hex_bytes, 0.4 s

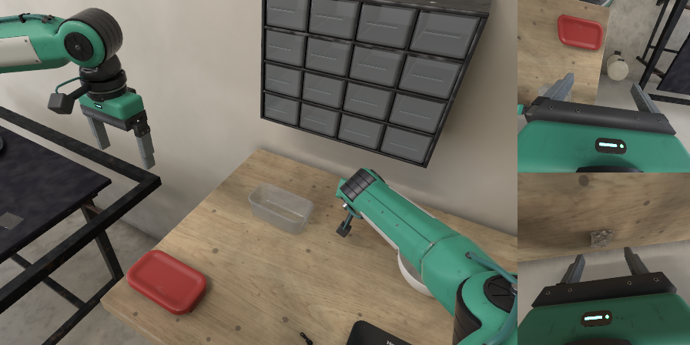R 272 598 638, 29 70 65, -91 -1 41, 76. L -249 370 517, 0 100 0, -86 0 51, 110. Camera 650, 0 63 78, 100 -1 0

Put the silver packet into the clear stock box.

7FE7FE82A8008008004F2800801800800800800000
